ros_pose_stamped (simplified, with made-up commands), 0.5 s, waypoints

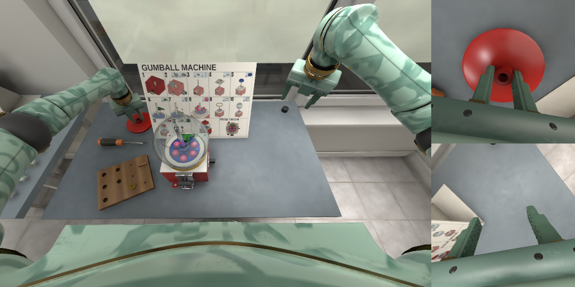R 517 -267 221, 18 -9 -98, -51 -86 -1, 69. L 600 363 26, -1 1 -100, 49 -87 -1, 27. Base. Head 0 60. Camera 158 -1 557, 50 0 -86, -1 -100 0
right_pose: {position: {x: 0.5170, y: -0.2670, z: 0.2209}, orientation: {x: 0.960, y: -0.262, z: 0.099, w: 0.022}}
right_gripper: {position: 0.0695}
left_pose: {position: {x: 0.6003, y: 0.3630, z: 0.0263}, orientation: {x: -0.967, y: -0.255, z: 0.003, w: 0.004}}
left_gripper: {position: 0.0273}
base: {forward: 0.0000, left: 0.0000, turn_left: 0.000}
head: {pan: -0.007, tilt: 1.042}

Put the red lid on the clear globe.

right_pose: {position: {x: 0.5170, y: -0.2669, z: 0.2209}, orientation: {x: 0.960, y: -0.262, z: 0.099, w: 0.022}}
left_pose: {position: {x: 0.5362, y: 0.3484, z: 0.1627}, orientation: {x: -0.967, y: -0.256, z: 0.003, w: 0.004}}
left_gripper: {position: 0.0170}
base: {forward: 0.0001, left: 0.0000, turn_left: 0.000}
